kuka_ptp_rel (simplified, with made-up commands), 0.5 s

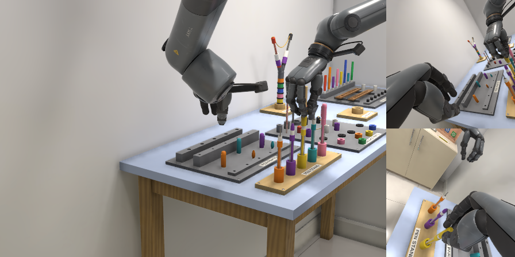R joints 2 66 -44 118 62 -35 -25, 398 -206 158, 0 0 -100, 46 89 0, 7, tips 17 33 124, 24 56 125, 6 58 125, -13 40 63. L joints 49 63 -85 93 -160 -19 -129, 487 87 207, 17 -48 -86, -50 71 -50, 14, tips 17 -32 124, 25 -62 124, 6 -62 125, -14 -63 121. Torso joints 889. Camera -12 1062 491, 48 -83 -28, -87 -50 -1

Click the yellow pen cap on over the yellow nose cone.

R: PTP_REL {A1 0.26, A2 -1.10, A3 -0.77, A4 -1.60, A5 -0.10, A6 0.52, A7 -0.91}
R: GRIP(0.0)
L: GRIP(13.8)
